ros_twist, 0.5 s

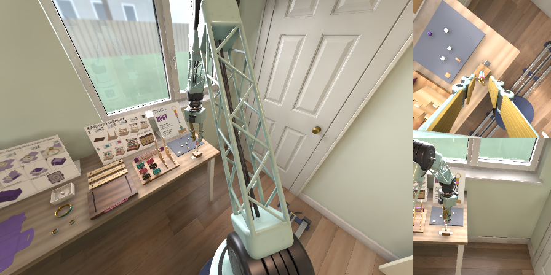R 725 -291 166, 0 0 -100, -88 -48 0, 36. Base. Camera 48 156 790, 62 -50 -60, -62 -78 0

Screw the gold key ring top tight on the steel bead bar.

twist: {linear: {x: 0.000, y: 0.000, z: -0.001}, angular: {x: 0.01, y: 0.00, z: 1.56}}
gripper: {position: 0.036}
cmd_vel: {linear: {x: 0.000, y: 0.000}, angular: {z: 0.000}}
